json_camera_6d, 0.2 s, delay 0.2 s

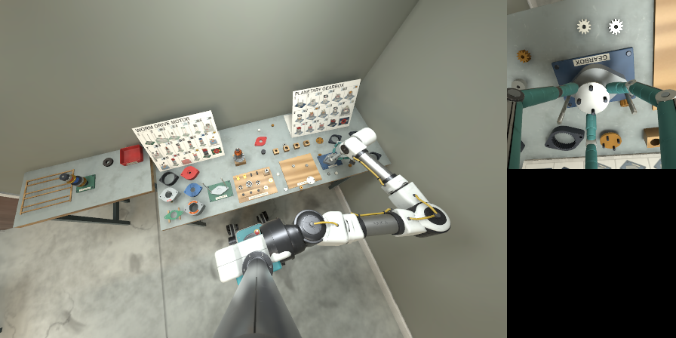R 500 -75 1040, 3 21 98, -90 -41 12, 43, tips 0 -27 199, 24 15 199, -25 14 199. Base. Camera 1009, -1 -36 -93
{"arm": {"position": [0.500, -0.075, 1.040], "rotation": [-0.425, 0.888, -0.176, -0.905, -0.410, 0.117], "gripper": 0.043, "thumb": [0.000, -0.027, 0.199], "index": [0.024, 0.015, 0.199], "middle": [-0.025, 0.014, 0.199]}, "base": [0.000, 0.000, 0.000]}

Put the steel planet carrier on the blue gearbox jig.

{"arm": {"position": [0.495, -0.078, 1.040], "rotation": [-0.341, 0.874, -0.345, -0.940, -0.321, 0.117], "gripper": 0.029, "thumb": [0.000, -0.018, 0.197], "index": [0.008, 0.008, 0.195], "middle": [-0.010, 0.006, 0.195]}, "base": [0.000, 0.000, 0.000]}
